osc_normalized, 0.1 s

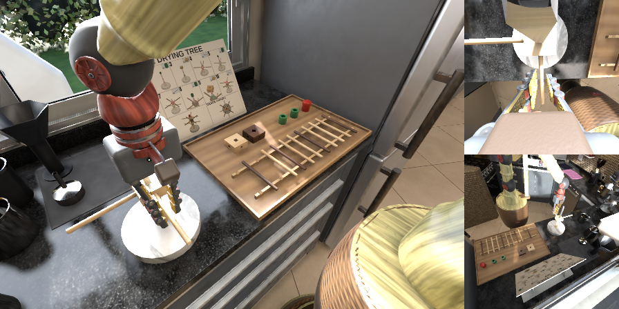R 402 355 167, 0 -1 -100, 7 -100 1, 22. Camera 115 404 536, 61 -43 -67, -58 -81 -1

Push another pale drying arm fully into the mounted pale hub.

[0.003, 0.002, 0.076, 0.000, 0.000, 0.000, 0.67]
